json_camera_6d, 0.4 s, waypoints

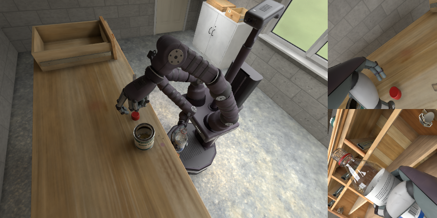R 116 226 936, 29 78 -55, -95 17 -25, 26, tips 16 23 137, 21 67 139, 4 62 139, -13 69 135, -28 83 120. L -110 -8 592, -15 63 76, 86 -30 42, 60, tips 15 -4 140, 24 -80 140, 6 -79 140, -9 -32 70, -22 -32 62. Camera 973, 10 -61 -79
{"right": {"position": [0.116, 0.226, 0.936], "rotation": [0.098, -0.599, -0.794, -0.953, 0.174, -0.249], "gripper": 0.026, "thumb": [0.016, 0.023, 0.137], "index": [0.021, 0.067, 0.139], "middle": [0.004, 0.062, 0.139], "ring": [-0.013, 0.069, 0.135], "little": [-0.028, 0.083, 0.120]}, "left": {"position": [-0.110, -0.008, 0.592], "rotation": [-0.495, -0.715, 0.494, 0.855, -0.299, 0.423], "gripper": 0.060, "thumb": [0.015, -0.004, 0.140], "index": [0.024, -0.080, 0.140], "middle": [0.006, -0.079, 0.140], "ring": [-0.009, -0.032, 0.070], "little": [-0.022, -0.032, 0.062]}}

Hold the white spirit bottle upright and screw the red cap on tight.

{"right": {"position": [0.117, 0.228, 0.939], "rotation": [0.104, -0.591, -0.800, -0.953, 0.171, -0.250], "gripper": 0.011, "thumb": [0.019, 0.047, 0.131], "index": [0.020, 0.049, 0.135], "middle": [0.004, 0.056, 0.137], "ring": [-0.013, 0.066, 0.134], "little": [-0.027, 0.080, 0.120]}, "left": {"position": [-0.110, -0.008, 0.592], "rotation": [-0.494, -0.715, 0.495, 0.855, -0.299, 0.423], "gripper": 0.060, "thumb": [0.015, -0.004, 0.140], "index": [0.024, -0.080, 0.140], "middle": [0.006, -0.079, 0.140], "ring": [-0.009, -0.032, 0.070], "little": [-0.022, -0.032, 0.062]}}
